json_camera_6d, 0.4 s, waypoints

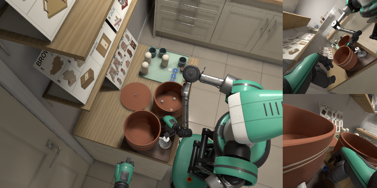R 126 199 1553, -36 38 85, -31 -91 28, 15, tips 15 25 124, 15 68 126, 6 44 74, -10 40 66, -22 39 60. L -65 346 1130, -10 15 98, -25 95 -17, 24, tips 15 -27 124, 24 -66 126, 7 -66 125, -10 -41 66, -22 -39 60. Base. Camera 1556, 0 -43 -90
{"right": {"position": [0.126, 0.199, 1.553], "rotation": [-0.881, 0.161, -0.445, -0.306, -0.911, 0.277], "gripper": 0.015, "thumb": [0.015, 0.025, 0.124], "index": [0.015, 0.068, 0.126], "middle": [0.006, 0.044, 0.074], "ring": [-0.010, 0.040, 0.066], "little": [-0.022, 0.039, 0.060]}, "left": {"position": [-0.065, 0.346, 1.130], "rotation": [0.962, 0.266, 0.059, -0.253, 0.952, -0.169], "gripper": 0.024, "thumb": [0.015, -0.027, 0.124], "index": [0.024, -0.066, 0.126], "middle": [0.007, -0.066, 0.125], "ring": [-0.010, -0.041, 0.066], "little": [-0.022, -0.039, 0.060]}, "base": [0.000, 0.000, 0.000]}

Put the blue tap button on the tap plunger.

{"right": {"position": [0.124, 0.210, 1.585], "rotation": [-0.880, 0.160, -0.447, -0.307, -0.911, 0.277], "gripper": 0.015, "thumb": [0.015, 0.025, 0.124], "index": [0.015, 0.068, 0.125], "middle": [0.006, 0.044, 0.075], "ring": [-0.010, 0.040, 0.066], "little": [-0.021, 0.039, 0.060]}, "left": {"position": [-0.065, 0.345, 1.130], "rotation": [0.962, 0.266, 0.058, -0.253, 0.952, -0.170], "gripper": 0.024, "thumb": [0.015, -0.027, 0.124], "index": [0.024, -0.067, 0.126], "middle": [0.007, -0.067, 0.125], "ring": [-0.010, -0.041, 0.066], "little": [-0.021, -0.039, 0.060]}, "base": [0.000, 0.000, 0.000]}
